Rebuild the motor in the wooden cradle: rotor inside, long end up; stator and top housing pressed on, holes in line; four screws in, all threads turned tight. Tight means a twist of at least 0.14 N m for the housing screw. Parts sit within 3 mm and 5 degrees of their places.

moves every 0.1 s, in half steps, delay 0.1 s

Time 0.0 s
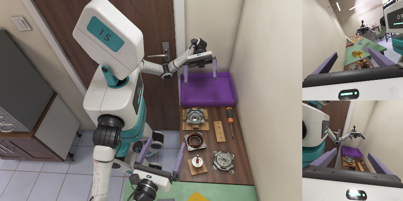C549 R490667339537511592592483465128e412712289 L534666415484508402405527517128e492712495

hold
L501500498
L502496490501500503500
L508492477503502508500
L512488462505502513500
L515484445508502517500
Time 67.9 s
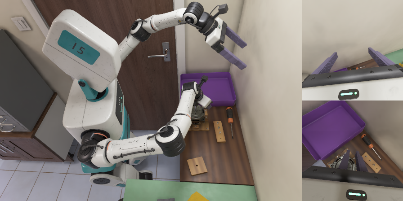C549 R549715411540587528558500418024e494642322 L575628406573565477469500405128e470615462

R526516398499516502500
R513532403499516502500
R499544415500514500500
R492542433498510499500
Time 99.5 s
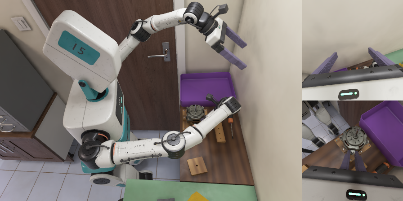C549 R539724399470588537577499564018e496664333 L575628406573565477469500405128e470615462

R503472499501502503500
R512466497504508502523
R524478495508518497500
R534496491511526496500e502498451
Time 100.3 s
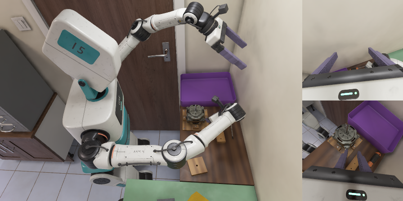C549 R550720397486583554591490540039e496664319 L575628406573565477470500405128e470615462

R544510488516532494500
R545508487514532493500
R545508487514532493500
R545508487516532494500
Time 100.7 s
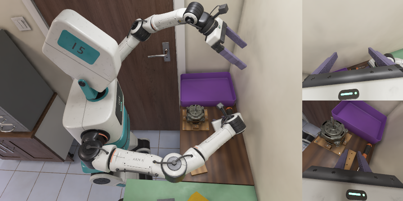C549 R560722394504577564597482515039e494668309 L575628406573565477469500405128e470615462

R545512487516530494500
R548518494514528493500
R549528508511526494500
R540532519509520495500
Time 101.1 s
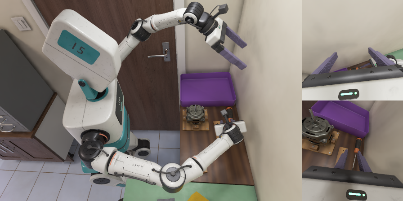C549 R570725393522569569597478491039e492673306 L575628406573565477469500405128e470615462

R525530524
R512520518
R504508511500502500500
hold
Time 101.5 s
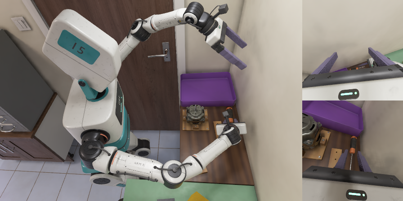C549 R575731397528566570596477484039e493676311 L575628406573565477469500405128e470615462

R500500500
hold
hold
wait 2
R503512512500498500500
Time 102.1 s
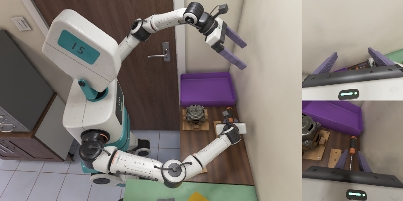C549 R575731397528566569596477483039e493676311 L575628406573565477469500405128e470615462

R509524524
R510528528498498499500
R511526526
R511522524
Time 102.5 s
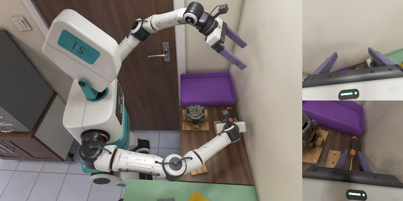C549 R577736403527567570596476485039e494679320 L575628406573565477470500405128e470615462

R509520519
R506514511
hold
hold
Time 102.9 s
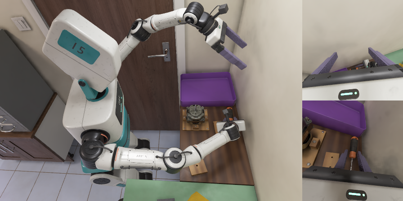C549 R578739406527567569596476485039e494680325 L575628406573565477469500405128e470615462

R500498500500500500461
hold
hold
hold
hold
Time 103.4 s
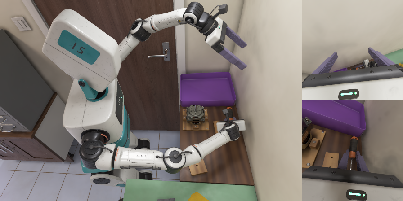C549 R578739406527567569596476485027e494680325 L575628406573565477469500405128e470615462

hold
R495488487 L485506496497500507460
R488474473 L466512488492498514460
R480462465504500500500 L447516482489498521460
R471458466508498501500 L433522478486496529460
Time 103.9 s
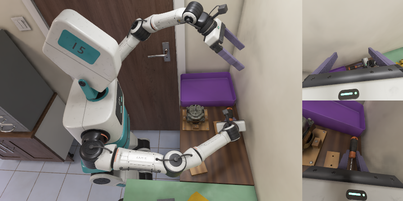C549 R576735402528566569596476485027e494678315 L570630404568568474470494405111e469614464

R458450465513496501500e482486416 L426526475484496532460
R442440467520494500500e471492405 L424526474483496534500
R432436466525492502500e457502403 L424524474483498534500
R430432466527492503500 L424522474483498534500
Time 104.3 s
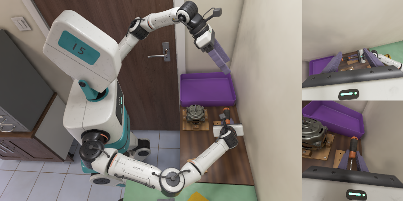C549 R566724394526558577596478485027e488676295 L554635398552579466477475406088e468615466

R427432467528492501500 L426524475483496534500
R427430467530492502500 L426524475483496534500
R428432465530492502500 L424524474483498534500
R428432465528492501500 L424520474483498534500
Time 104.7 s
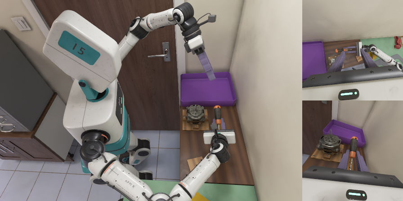C549 R551709386521541589597483485027e476679278 L537640392532584456488458410060e468617471

R427430467528492501500 L424520474483498534500
R428428465530490502500 L424520474483496534500
R429430463530490502500 L428520476484496532500
R427430462530492500500 L433516478485498530500e501514524
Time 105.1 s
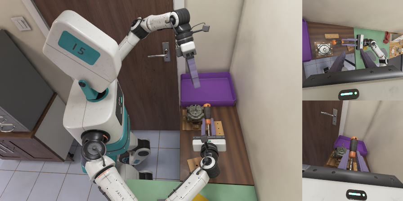C549 R535693378515522596598487487027e462681267 L521645386513583446503445417060e468620476

R427430462530492500500 L449512482488500523500
R429430463528492501500 L466508488492500514500
R435434464526492500500 L483504493497500507500
R441440466524494499500 L493502497498500504500
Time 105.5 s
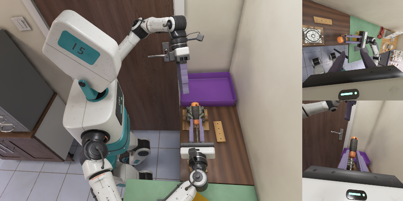C549 R519679369511502599599491490027e449679259 L511647382502579439512439422060e468622479

R455454474519496502500
R471470486513496501500
R486484492
hold
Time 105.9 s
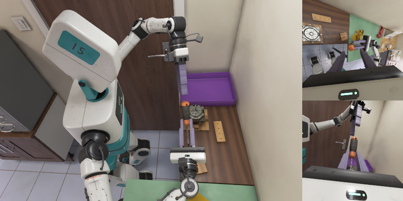C549 R511670364508491599599492492027e443676256 L510647382501579438513439422060e468622480

R498498499503500499500
hold
hold
hold
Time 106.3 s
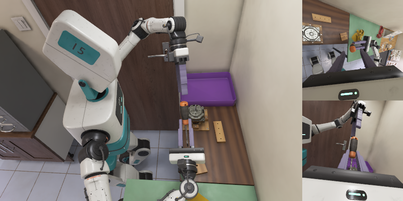C549 R510670364508489599599492492027e442677256 L510647382501579439513439422060e468622480

hold
L498516488
L498532475502500501500
L499544467
L499548462502502501500
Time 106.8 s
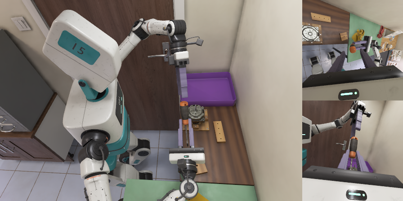C549 R510670364508490599599492492027e442677256 L510652378500579439513440421060e470624478

L499550462
L500548465
L500540470
L499530476
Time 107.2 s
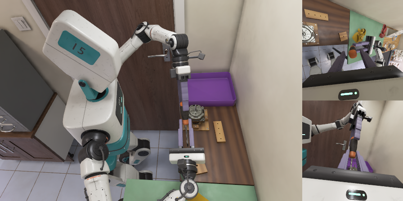C549 R510670364508489599599492492027e442677256 L510663371499580440513440421060e474627474

L499516487
hold
hold
L499500502500500500460
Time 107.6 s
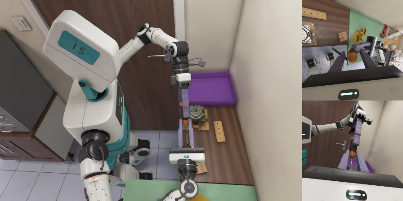C549 R510670364508489599599492492027e442677256 L510666368500580440513440421060e474627473

L500500500500500500460
L500500500500500500460
L500500500500500500460
L500500500500500500471
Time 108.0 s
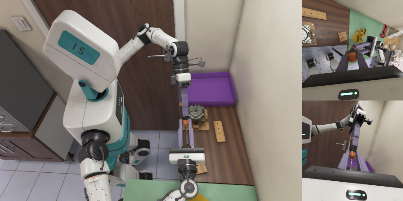C549 R510670364508489599599492492027e442677256 L510666368500580440513440421029e474627473

hold
hold
hold
hold
hold
R500500500500500500523
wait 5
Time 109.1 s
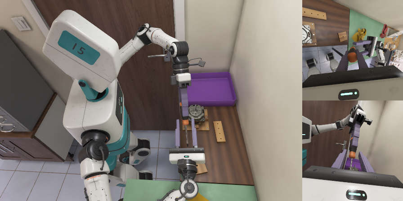C549 R510670364508489599599492492050e442677256 L510666368500580440513440421029e474627473

R498502488
R496504468
R499504447496498500500
R504504434488498502500
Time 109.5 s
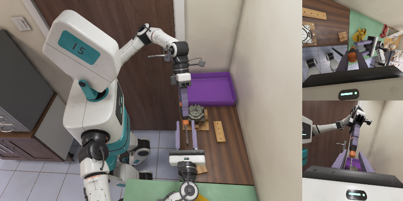C549 R510670359508490599599492492050e439674254 L510666368500580440513440421029e474627473

R513500445480496502500 L501502507502496501500
R523496473471494503500 L504504517508492501500
R532490496465494505500e546504513 L510508528516488503500
R536490507465494505500e563502520 L512512538522484505500
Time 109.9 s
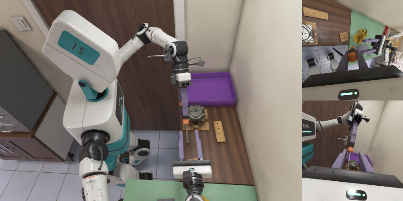C549 R514670350504508600600492497050e443672255 L511667371501582443516444419029e473625473

R535490509464494504500 L511516546525480507500
R535490510463496506500 L511516550527478507500
R535488510464496504500 L513516551527478507500
R534488508464494504500 L513516551528478505500
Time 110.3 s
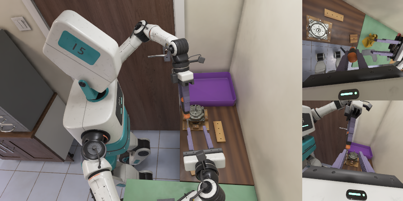C549 R522667352499535594600496503050e460670263 L513670381504592461532462413029e471620470

R534490508465494505500 L513514551528478505500
R532490507468496504500 L512514553528478505500
R526490505473496502500 L510516552527478507500
R518492503480498500500 L509518550527478507500
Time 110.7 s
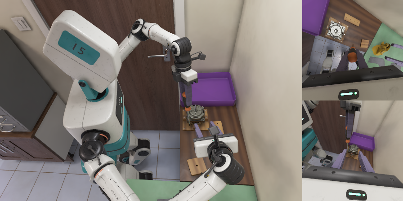C549 R529665354494557582600499508050e474662273 L516673392504598481548482414029e470617465

R510496502487500501500 L509524545524480504500
L507534535521484502500e501496483
R502498501 L505538524514490504500e503502488
L503538512
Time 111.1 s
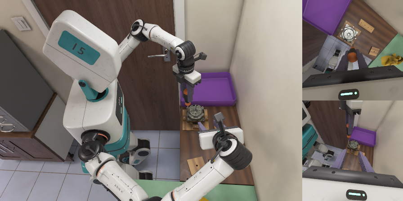C549 R531664354493564577600501509050e476659276 L517680401501600499560498420029e470616461

L500530504502476501500
R499500502 L499514502500438500500
L498500499500436500500
L501498498500466500500
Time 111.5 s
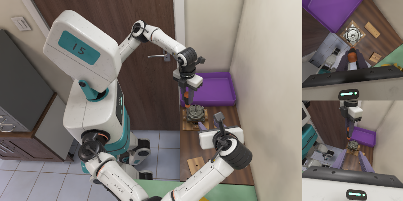C549 R531664354493564577600500509050e476660276 L517685403500600500581500441029e470615461

hold
hold
hold
hold
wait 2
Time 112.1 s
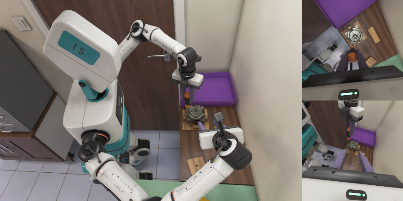C549 R531664354493564577600500509050e476660276 L517685402500600500586500448029e470615461

L501506503
L501512503
L499514502
L496512498501506498500
L498508499501546498500
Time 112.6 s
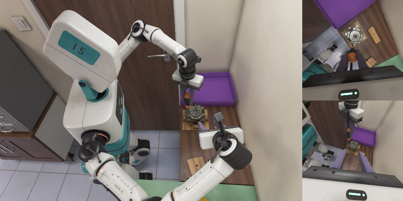C549 R531664354493564577600500509050e476660276 L517687403500600500585500448029e470616461

L502508501500588500500
L504508500501606503500
L504508500501610503500
L504510502499612502500e513524510
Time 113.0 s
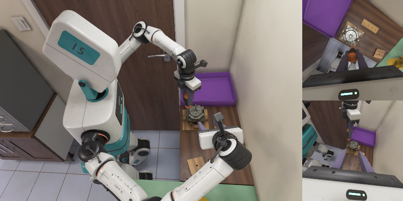C549 R531664354493564577600500509050e476660276 L518687403501600501537501407029e473621463

L502510501499612502500e511522511
L502510501499612502500e512524507
L503510499501612503500
L503510499501610503500
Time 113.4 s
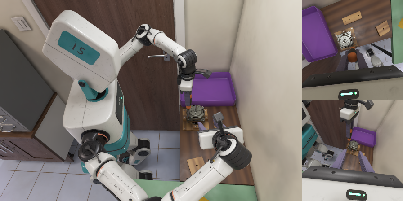C549 R531664354493564577600500508050e476660276 L518687403501600500456500410029e476625464

L499510497502602501500
L499510502500564500500
L500510504499524502500
hold
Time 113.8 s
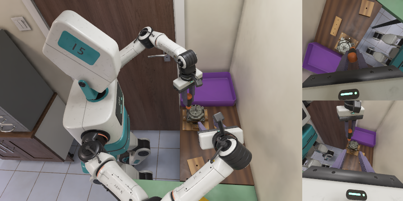C549 R531664354493564577600500509050e476660276 L518687402501600500413501450029e477628465

hold
L500510500502546501500
L500510500502594501500
L500512500502610501500
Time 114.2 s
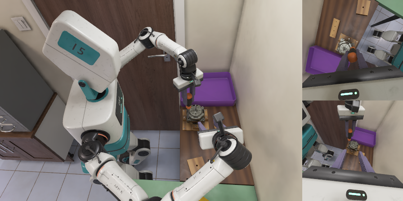C549 R531664354493564577600500509050e476660276 L518687402501600499404501473029e478630465

L500512500502610501500e507514499
L499512502502610501500
L497512501503612499500
L497510501503612499500
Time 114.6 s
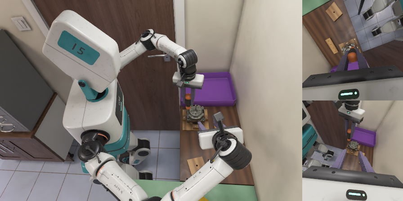C549 R531664354493564577600500509050e476660276 L518687402501600499415501553029e479633466

L502510501504610502500
L502510501504610502500
L499510502503612499500
L498510504501612498500
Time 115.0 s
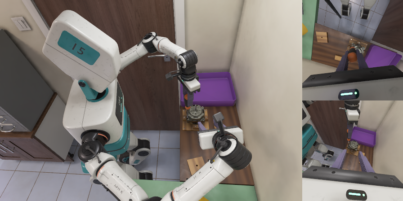C549 R531664354493564577600500508050e476660276 L518687401500600500483500598029e481637465

L502510501502602501500
L504510502502564501500
L501510503501524498500e500502504
Le497494507
